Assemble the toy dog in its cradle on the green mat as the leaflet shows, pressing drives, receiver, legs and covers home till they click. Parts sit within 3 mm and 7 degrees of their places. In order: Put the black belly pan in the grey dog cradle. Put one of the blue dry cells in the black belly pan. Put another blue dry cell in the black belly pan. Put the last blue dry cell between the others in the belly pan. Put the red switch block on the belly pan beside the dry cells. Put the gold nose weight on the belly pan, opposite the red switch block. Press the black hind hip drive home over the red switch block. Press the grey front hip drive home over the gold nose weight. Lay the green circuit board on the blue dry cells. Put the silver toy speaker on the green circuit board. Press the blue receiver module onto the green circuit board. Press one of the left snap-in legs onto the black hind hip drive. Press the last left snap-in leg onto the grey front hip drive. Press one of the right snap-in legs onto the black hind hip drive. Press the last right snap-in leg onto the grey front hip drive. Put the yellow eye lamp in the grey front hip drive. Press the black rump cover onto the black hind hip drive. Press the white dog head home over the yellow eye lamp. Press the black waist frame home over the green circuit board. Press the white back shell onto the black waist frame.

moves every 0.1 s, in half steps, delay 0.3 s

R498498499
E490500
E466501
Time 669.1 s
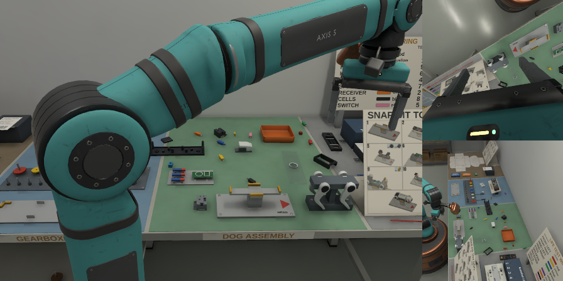C529 R580572402500600500404500527110

E433501
E402502
E380502
E374502
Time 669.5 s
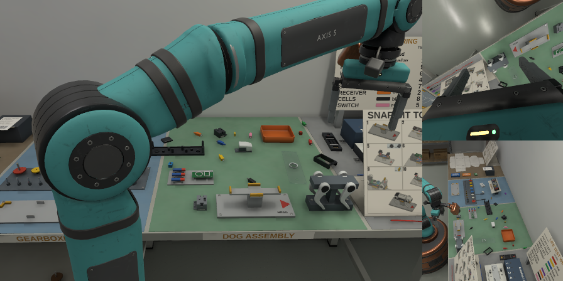C529 R580573402500600500404500527110

E385502
E411502
E447501
hold
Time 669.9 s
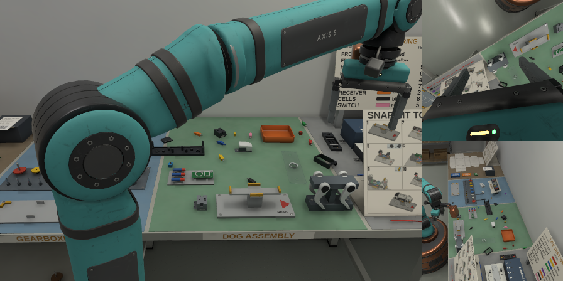C529 R580573402500600500404500527110

hold
hold
hold
hold
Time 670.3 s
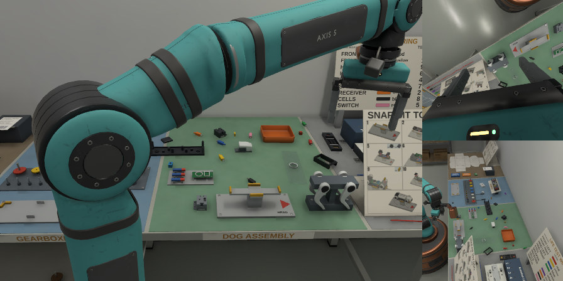C529 R580573402500600500404500527110

hold
E502503
E511521
E528551
E547584
E561609
E566619
